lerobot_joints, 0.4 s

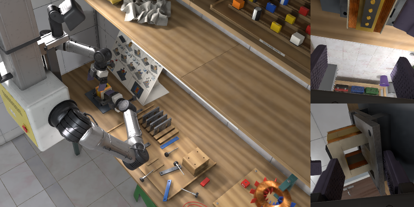R joints 33 21 -66 92 95 -31 29, 437 91 62, 6 95 -31, -2 -31 -95, 58. L joints 62 39 -77 113 87 -101 69, 395 153 153, -35 1 -94, -5 -100 1, 94. Torso joints 387. Base. Camera -344 -1048 1544, 47 47 -74, 73 -68 3
{"right_j1.pos": 33.2, "right_j2.pos": 21.4, "right_j3.pos": -66.4, "right_j4.pos": 91.8, "right_j5.pos": 95.0, "right_j6.pos": -30.6, "right_j7.pos": 28.8, "right_grip.pos": 62, "left_j1.pos": 62.2, "left_j2.pos": 39.1, "left_j3.pos": -76.8, "left_j4.pos": 112.6, "left_j5.pos": 87.5, "left_j6.pos": -100.7, "left_j7.pos": 69.5, "left_grip.pos": 100, "t1.pos": 387.0, "forward.pos": 0.0, "left.pos": 0.0, "turn_left.pos": 0.0}

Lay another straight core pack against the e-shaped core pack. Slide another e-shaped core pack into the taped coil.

{"right_j1.pos": 32.7, "right_j2.pos": 23.5, "right_j3.pos": -65.7, "right_j4.pos": 93.8, "right_j5.pos": 95.6, "right_j6.pos": -31.1, "right_j7.pos": 28.7, "right_grip.pos": 62, "left_j1.pos": 62.2, "left_j2.pos": 39.2, "left_j3.pos": -76.8, "left_j4.pos": 112.6, "left_j5.pos": 87.5, "left_j6.pos": -100.7, "left_j7.pos": 69.5, "left_grip.pos": 100, "t1.pos": 387.0, "forward.pos": 0.1, "left.pos": 0.0, "turn_left.pos": 0.0}
